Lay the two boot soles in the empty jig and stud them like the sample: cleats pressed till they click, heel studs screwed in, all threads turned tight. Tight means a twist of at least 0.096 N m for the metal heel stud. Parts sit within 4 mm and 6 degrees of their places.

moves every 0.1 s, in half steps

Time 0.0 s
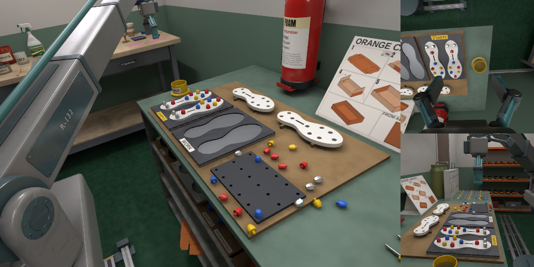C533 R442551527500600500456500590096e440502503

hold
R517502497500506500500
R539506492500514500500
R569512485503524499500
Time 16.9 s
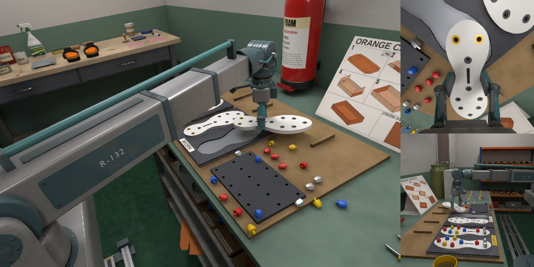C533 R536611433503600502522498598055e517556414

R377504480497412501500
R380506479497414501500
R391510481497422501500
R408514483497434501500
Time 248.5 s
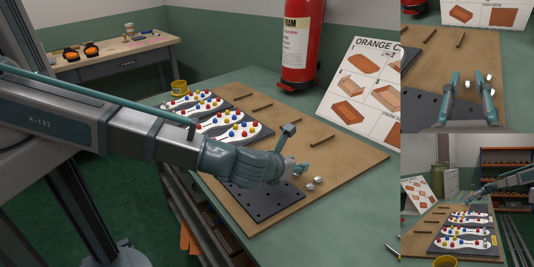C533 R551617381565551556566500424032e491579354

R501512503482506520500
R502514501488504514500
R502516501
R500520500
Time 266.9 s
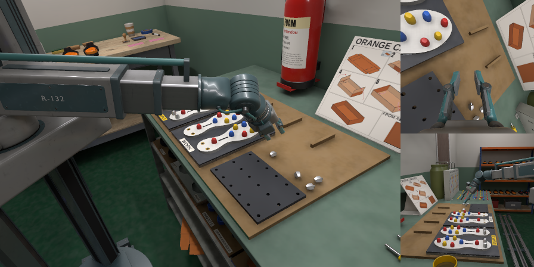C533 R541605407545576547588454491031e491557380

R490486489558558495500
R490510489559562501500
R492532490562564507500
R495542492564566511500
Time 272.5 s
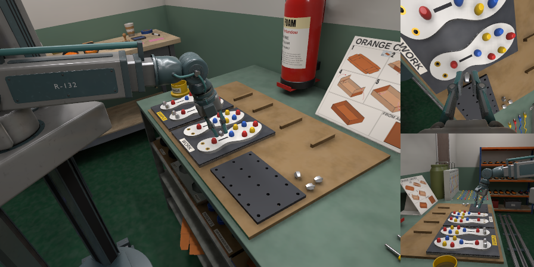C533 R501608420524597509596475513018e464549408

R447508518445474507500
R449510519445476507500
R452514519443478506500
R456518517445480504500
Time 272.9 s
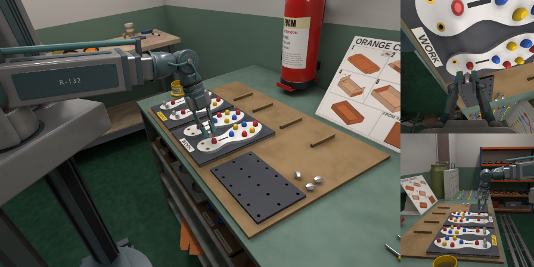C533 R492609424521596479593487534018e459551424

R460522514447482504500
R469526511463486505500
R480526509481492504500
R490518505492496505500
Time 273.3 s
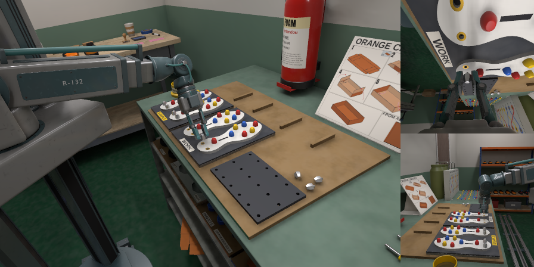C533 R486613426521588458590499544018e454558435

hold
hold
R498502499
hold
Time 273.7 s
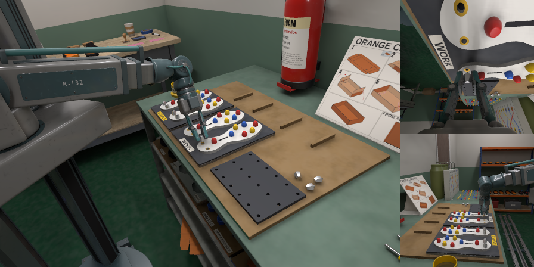C533 R486615426521588458590500544018e454559436

hold
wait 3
R502504501
R502508501
R502512501
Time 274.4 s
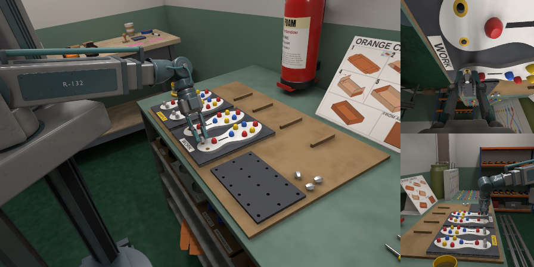C533 R486616426521588458590500544018e455560436

R502510501
R500510500
R500508500
hold
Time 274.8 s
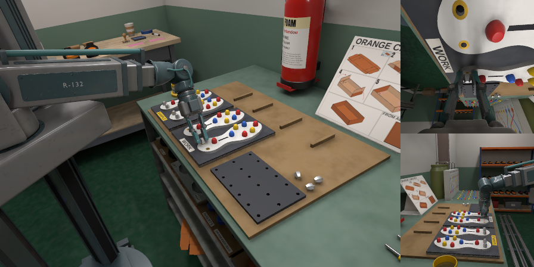C533 R486617426521588458590500544018e455561436

hold
hold
R500502500500500500510
R500502500500500500505
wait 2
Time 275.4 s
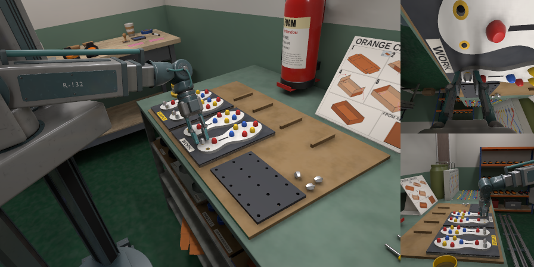C533 R486617426521588458590500544028e454561436

R503500499507500504500
R502498497518500509500
R503496495529500514500
R502494494534500517500
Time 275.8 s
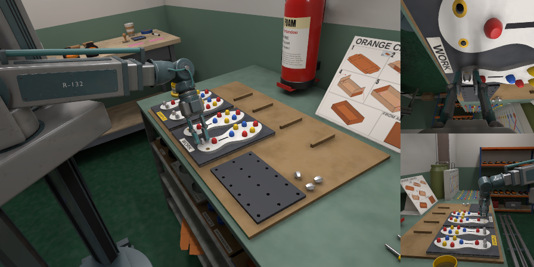C533 R486617426518591463590500544023e456559432

R502494494538500518500
R502498494538500518500
R504500493537500517500
R504504493536500519500
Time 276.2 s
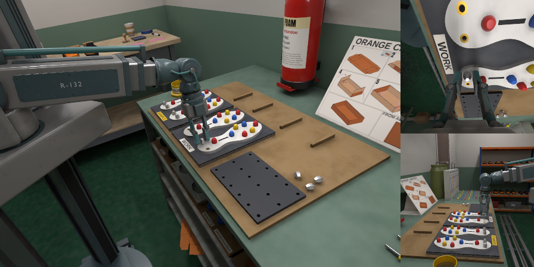C533 R487616425507599487590500544023e461555421

R503502495530478517500
R501502498517438511500
R500500500507402504500
R500500500502382501500
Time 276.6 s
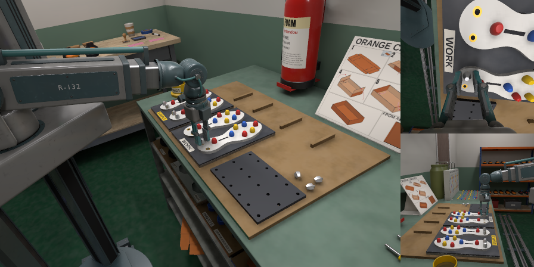C533 R487617424500600500573500568023e464555415

R500500500500376500500
R500500500500374500500
R500500500500374500500
R500500500500374500500
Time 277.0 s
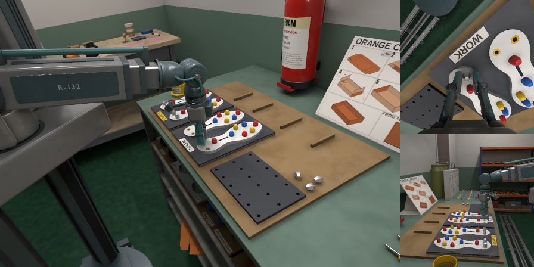C533 R487617424500600500508500600023e464555414

R500500500500374500500
R500500500498374499500
R500500500498374499500
R500500500500374500500
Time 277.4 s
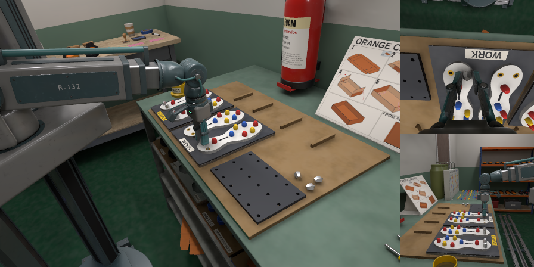C533 R487617424500600500438500579023e464555415

R500500500500374500500
R500500500500374500500
R500500500500396500500
R500500500500436500500
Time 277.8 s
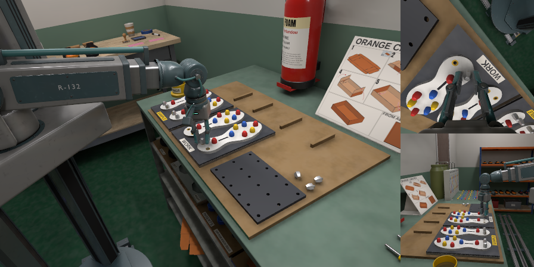C533 R487617424500600500402500519023e464555415

hold
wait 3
R500500500500500500477
hold
hold
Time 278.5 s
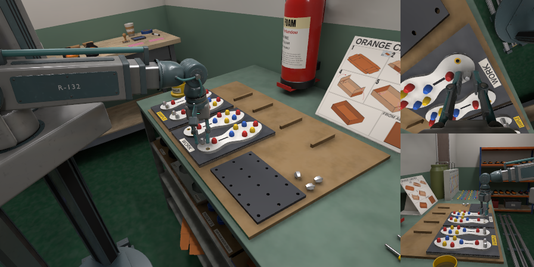C533 R487617424500600500400500506023e464555415

hold
hold
hold
hold
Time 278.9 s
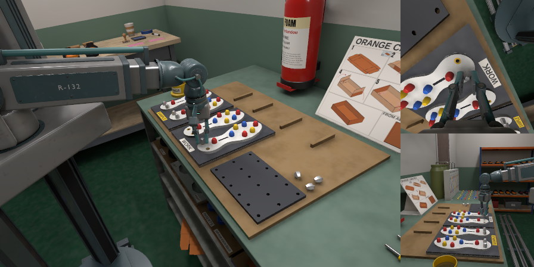C533 R487617424500600500400500506016e464555415

hold
R500500500500508500500
R500502500500524500500
R500502500500554500500
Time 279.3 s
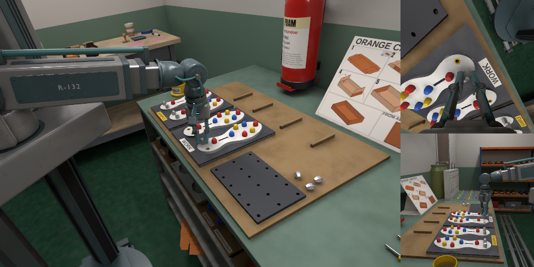C533 R487617424500600500401500511015e464555415

R500502500500586500500
R500502500500612500500
R500502500500624500500
R500502500500630500500
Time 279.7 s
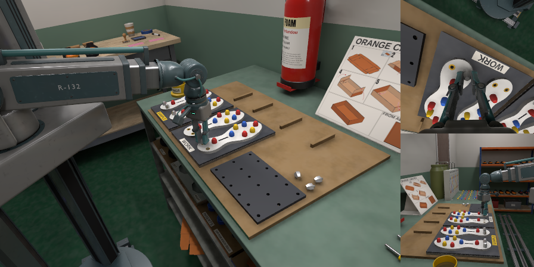C533 R487617424500600500423500564015e464555415

R498502499500630500500
R498502499500632500500
R498502499500630500500
R500502500502630501500
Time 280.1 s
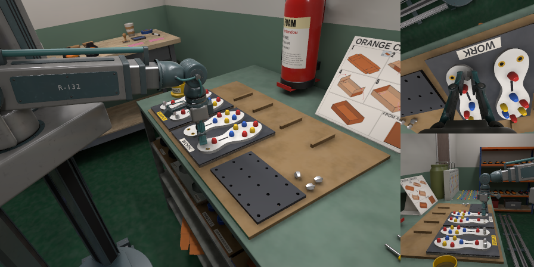C533 R487617424500600500490500599015e464555415

R500502500502630501500
R500502500500632500500
R499502502500632500500
R499502502500630500500
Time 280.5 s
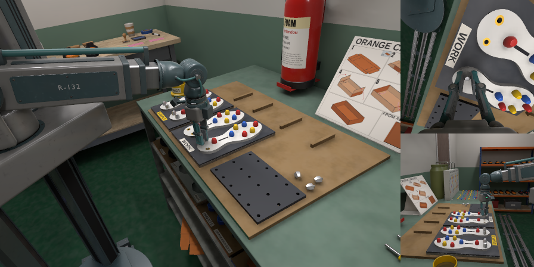C533 R487617424500600500562500578015e464555415

R499502502502630501500
R500502500500630500500
R500502500500630500500
R500502500500630500500
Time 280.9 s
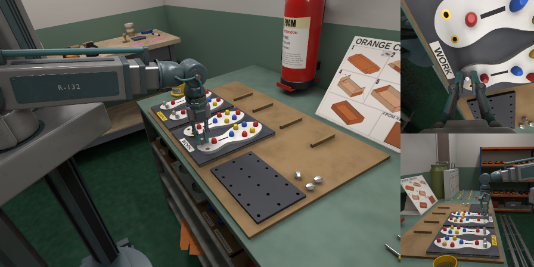C533 R487617424500600500599500513015e464555415

R502502501500630500500
R502502501500632500500
R502502501500632500500
R500502500501608498500
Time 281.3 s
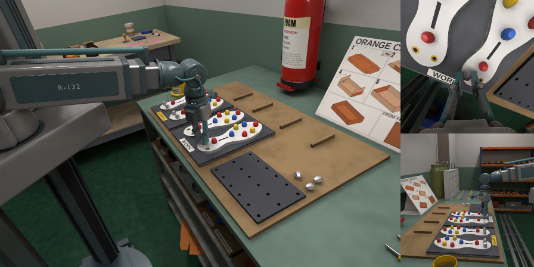C533 R487617424500600500580500440015e464555415

R502502501501566498500
hold
R502502501500508500500
hold
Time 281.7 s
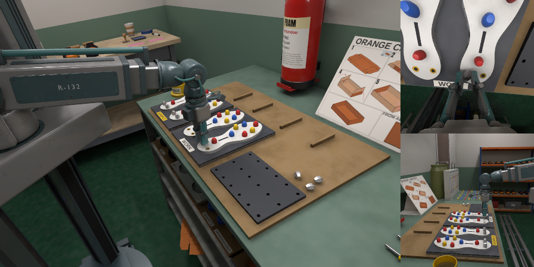C533 R487617424500600500559500419015e464555414

hold
R502502501500498500510
R502502501500498500508
hold
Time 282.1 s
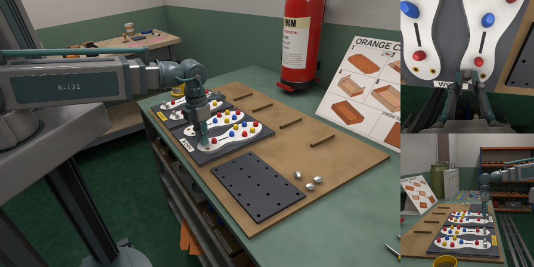C533 R487617424500600500559500419023e464555415

R500500500
R498498499500492500500
R498498499500456500500
R500500500500412500500
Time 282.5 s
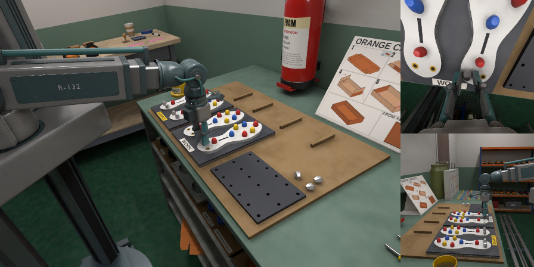C533 R487617424500600500570500428024e464555415

R500500500500382500500
R500500500500368500500
R500500500500366500500
R500500500500364500500
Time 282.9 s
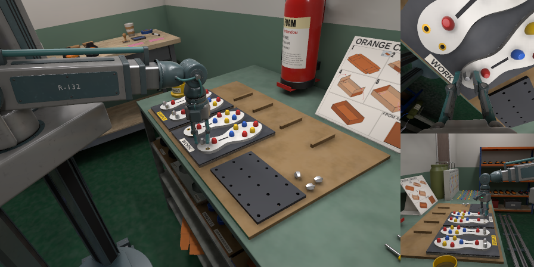C533 R487617424500600500600500497024e464555415

R500500500500364500500
R500500500500364500500
R500500500500364500500
R500500500500364500500
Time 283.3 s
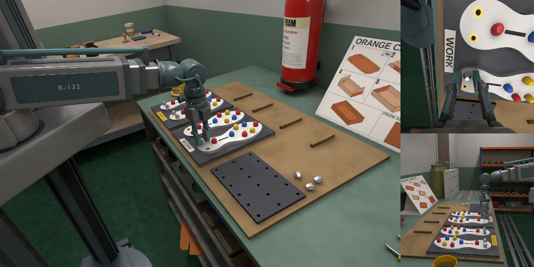C533 R487617424500600500572500570024e464555415

R500500500500364500500
R500500500500364500500
R500500500500364500500
R500500500500364500500
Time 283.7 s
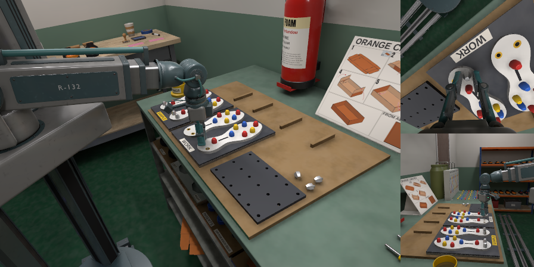C533 R487617424500600500499500600024e464555415

R500500500500364500500
R500500500500364500500
R500500500500364500500
R500500500500364500500
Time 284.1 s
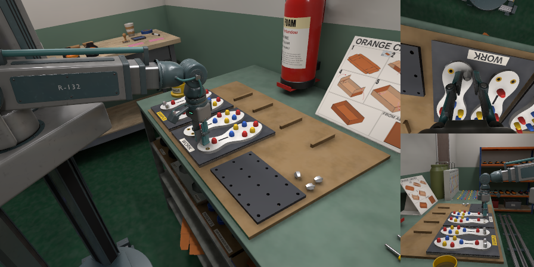C533 R487617424500600500435500576024e464555414

R500500500500364500500
R500500500500364500500
R500500500500364500500
R500500500500364500500
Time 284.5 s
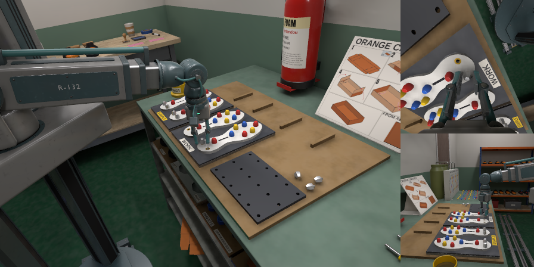C533 R487617424500600500400500495024e464555414

R500500500501366498500
R500500500501366498500
R500502500501364498500
R500502500498370499500
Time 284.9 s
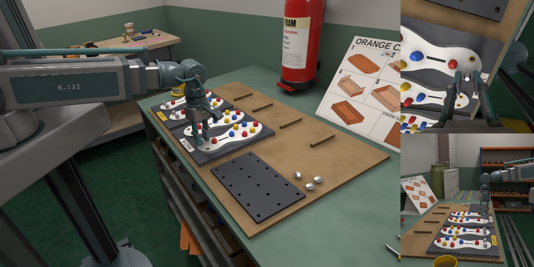C533 R487617424500600501434501425024e464555414

R500500500498408499500
hold
R500500500500484500500
hold
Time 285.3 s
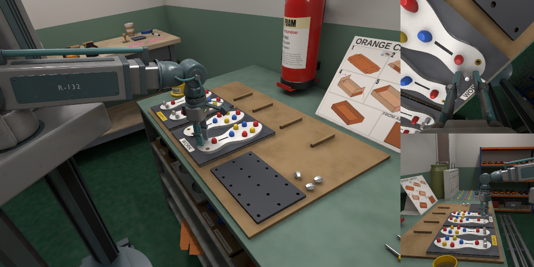C533 R487617424500600500460500408024e464555415

hold
R500500500500500500477
hold
hold
hold
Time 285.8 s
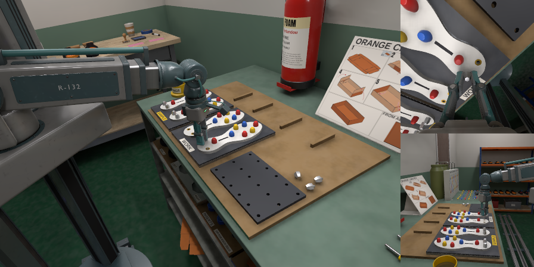C533 R487617424500600500460500408016e464555415

hold
hold
R500500500500504500500
R500500500500518500500
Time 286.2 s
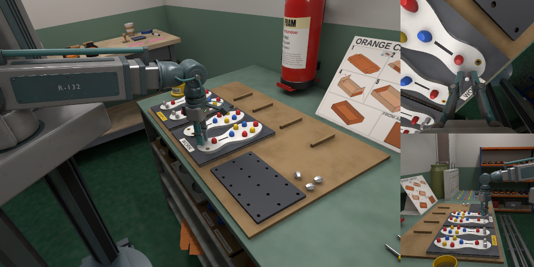C533 R487617424500600500459500409015e464555415

R500500500500538500500
R500502500500574500500
R500502500500606500500
R500502500500628500500
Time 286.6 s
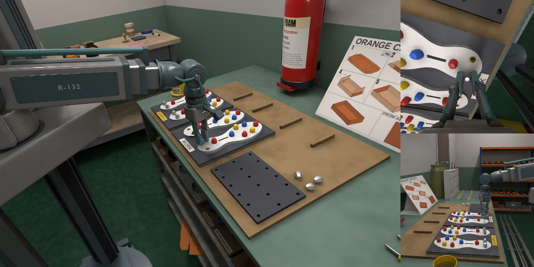C533 R487617424500600500423500436015e464556415

R500502500502638501500
R500500500502640501500
R500500500500642500500
R500500500500642500500
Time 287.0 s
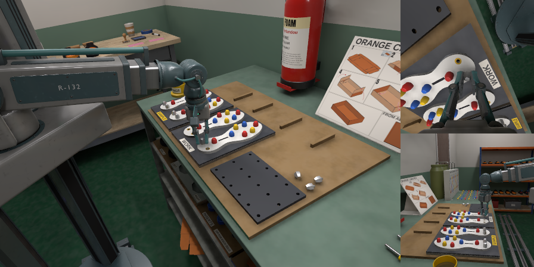C533 R487617424500600500401500514015e464556415

R500500500500642500500
R500500500502640501500
R500500500502640501500
R500500500500642500500
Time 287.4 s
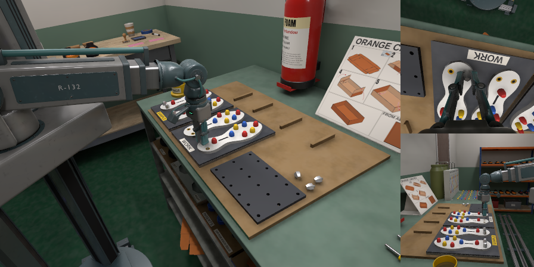C533 R487617424500600500435500576015e464556415

R500500500500642500500
R500500500500642500500
R500500500500640500500
R500500500500640500500
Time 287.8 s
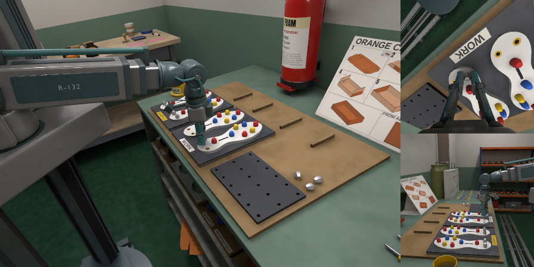C533 R487617424500600500514500599015e464556415

R500500500500642500500
R500500500500642500500
R500500500500642500500
R500500500501640498500
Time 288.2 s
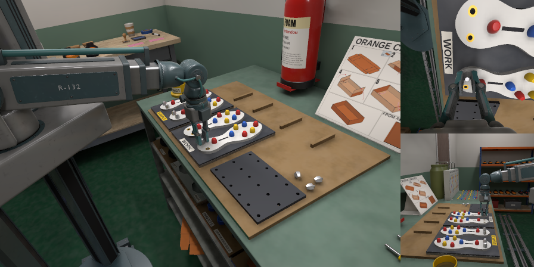C533 R487617424500600500588500547015e464556415

R500500500501640498500
R500500500500642500500
R500500500500642500500
R500500500500642500500
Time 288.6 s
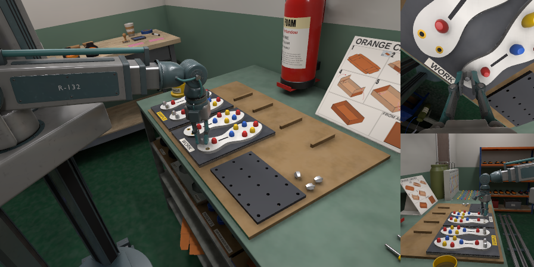C533 R487617424500600500597500476015e464556415

R500500500501634498500
R500500500500594500500
R500500500500550500500
hold
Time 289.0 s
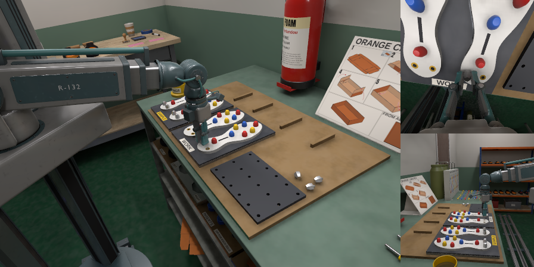C533 R487617424500600500566500425015e464556415

hold
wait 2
R500500500500500500510
R500500500500500500508
hold
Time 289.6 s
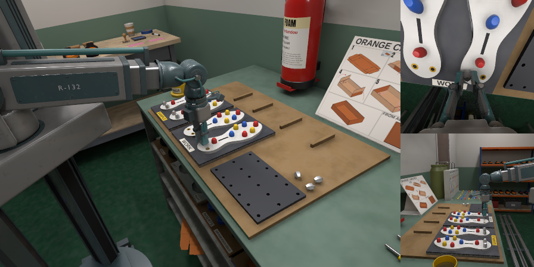C533 R487617424500600500564500424016e464556415

hold
hold
hold
R500500500500476500500
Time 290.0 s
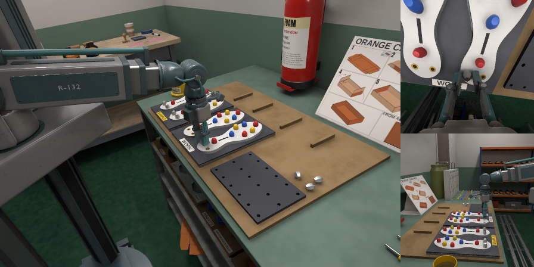C533 R487617424500600500565500424024e464556415

R500500500500434500500
R500500500500394500500
R500500500500372500500
R500500500500366500500
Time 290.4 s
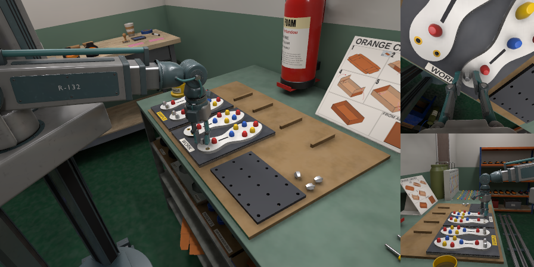C533 R487617424500600500597500474024e464556415

R500500500500364500500
R500500500500364500500
R500500500500364500500
R500500500500364500500
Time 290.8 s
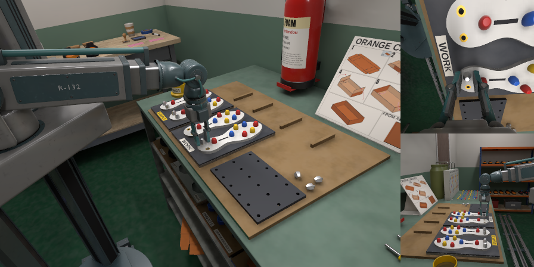C533 R487617424500600500590500543024e464556415

R500500500500364500500
R500500500500364500500
R501500498500364500500
R501500498500366500500
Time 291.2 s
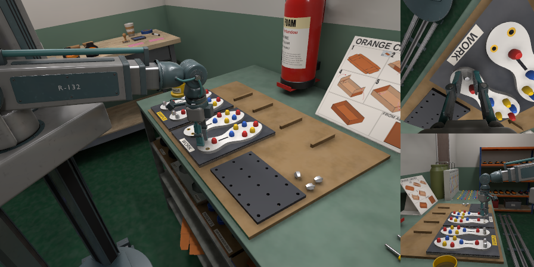C533 R487617424500600500522500598024e464556415

R500500500500366500500
R500500500500364500500
R500500500500364500500
R500500500500364500500
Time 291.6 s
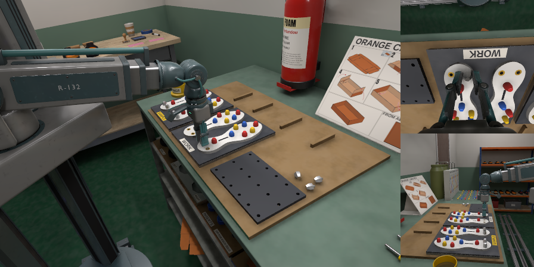C533 R487617424500600500445500584024e464556414

R500500500500364500500
R500500500500364500500
R500500500500364500500
R500500500500364500500
